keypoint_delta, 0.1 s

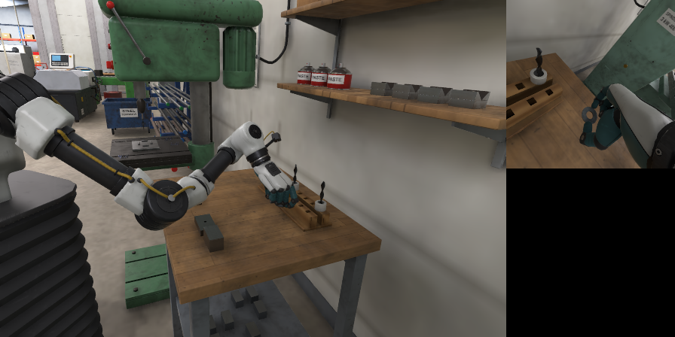R 92 392 763, 9 99 10, 70 1 -71, 18, tips 17 24 107, 17 69 108, 6 45 64, -10 41 58, -21 41 52. Camera 489, 1 34 94, 100 -3 0

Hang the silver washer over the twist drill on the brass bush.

R514475547505499490489499517t500502499i501495499m500500500r500499500l500500500
